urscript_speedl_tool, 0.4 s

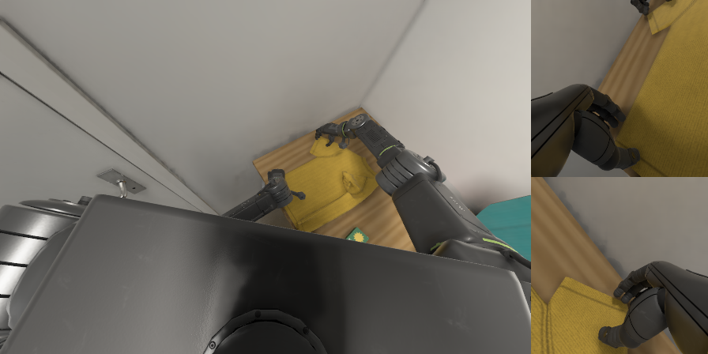R 260 671 476, -2 100 2, -71 -3 70, 41, tips 12 13 105, 18 66 106, 3 66 105, -11 67 102, -23 69 92. L 54 673 270, 0 100 3, -3 3 -100, 37, tips 13 -14 104, 18 -64 105, 3 -64 106, -10 -65 102, -23 -67 92. Base. Camera 1502, 0 91 41, 100 0 0

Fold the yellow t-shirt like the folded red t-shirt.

speedl(in_tool([0.000, 0.002, 0.003, 0.00, 0.00, 0.00]), a=5) # right
rq_move(125) # right
set_thumb([0.000, 0.000, 0.000]) # right
set_index([0.000, 0.000, 0.000]) # right
set_middle([0.000, 0.000, 0.000]) # right
set_ring([0.000, 0.000, 0.000]) # right
set_little([0.000, 0.000, 0.000]) # right
speedl(in_tool([0.001, 0.001, 0.003, 0.00, 0.00, 0.00]), a=5) # left
rq_move(137) # left
set_thumb([0.000, 0.000, 0.000]) # left
set_index([0.000, 0.000, 0.000]) # left
set_middle([0.000, 0.000, 0.000]) # left
set_ring([0.000, 0.000, 0.000]) # left
set_little([0.000, 0.000, 0.000]) # left
set_base([0.000, 0.000, 0.000])
